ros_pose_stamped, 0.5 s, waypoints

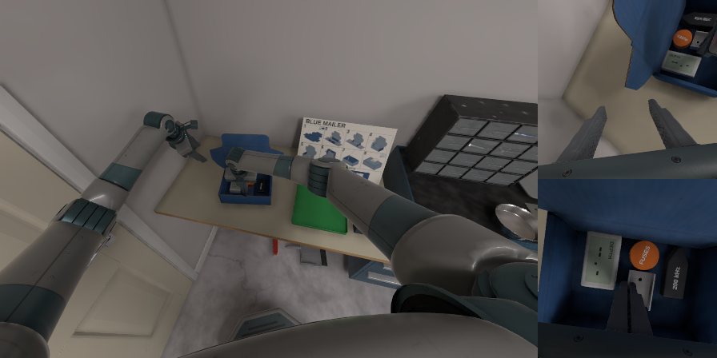R 712 -20 29, 17 -5 -98, -26 -97 0, 2. L 833 149 197, 40 -25 -88, -90 -26 -34, 72. Base. Head -12 50. Camera 134 -15 794, 62 -13 -77, -21 -98 0
right_pose: {position: {x: 0.7124, y: -0.0200, z: 0.0286}, orientation: {x: 0.988, y: -0.130, z: 0.088, w: 0.011}}
right_gripper: {position: 0.0015}
left_pose: {position: {x: 0.8334, y: 0.1486, z: 0.1973}, orientation: {x: -0.755, y: 0.608, z: -0.244, w: 0.028}}
left_gripper: {position: 0.0723}
base: {forward: 0.0000, left: 0.0000, turn_left: 0.000}
head: {pan: -0.209, tilt: 0.873}

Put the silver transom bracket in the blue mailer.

right_pose: {position: {x: 0.7123, y: -0.0200, z: 0.0208}, orientation: {x: 0.987, y: -0.129, z: 0.089, w: 0.011}}
right_gripper: {position: 0.0001}
left_pose: {position: {x: 0.8333, y: 0.1487, z: 0.1973}, orientation: {x: -0.755, y: 0.608, z: -0.244, w: 0.029}}
base: {forward: 0.0000, left: 0.0001, turn_left: 0.000}
